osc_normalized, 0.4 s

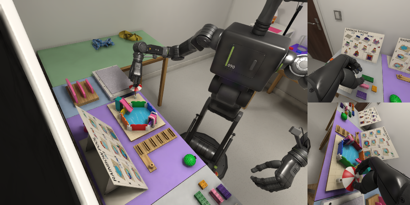R 257 -520 154, 15 -15 -98, 77 64 2, 29, tips 15 24 124, 23 69 125, 6 68 126, -10 41 63, -22 40 56. L 487 241 264, 17 -62 -76, -97 -26 0, 18, tips 15 -30 125, 21 -63 125, 4 -63 126, -12 -63 122, -27 -65 109. Base. Camera 965 69 884, -61 -38 -70, -58 81 8

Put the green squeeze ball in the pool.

[-0.013, 0.014, 0.102, 0.000, 0.000, 0.000, 0.41, 0.000, 0.000, 0.000, 0.007, -0.009, 0.000, 0.000, 0.000, 0.000, 0.000, -0.007, 0.010, 0.000, 0.000, 0.000, 0.000, 0.000, 0.000, 0.000, 0.000, 0.000, 0.64, 0.000, 0.000, 0.000, 0.000, 0.000, 0.000, 0.000, 0.000, 0.000, 0.000, 0.000, 0.000, 0.000, 0.000, 0.000, 0.000, 0.000, 0.000]
